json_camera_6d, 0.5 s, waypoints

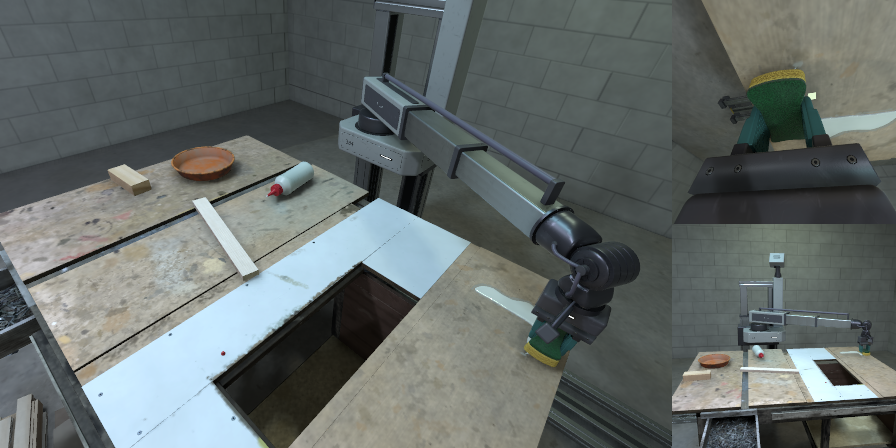R 399 209 628, -6 79 61, -75 -44 50, 39. Camera 552, 6 -80 -60
{"arm": {"position": [0.399, 0.209, 0.628], "rotation": [-0.661, 0.424, -0.619, -0.748, -0.436, 0.500], "gripper": 0.039}}

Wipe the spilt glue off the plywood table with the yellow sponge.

{"arm": {"position": [0.398, 0.218, 0.635], "rotation": [-0.661, 0.424, -0.619, -0.748, -0.436, 0.500], "gripper": 0.039}}
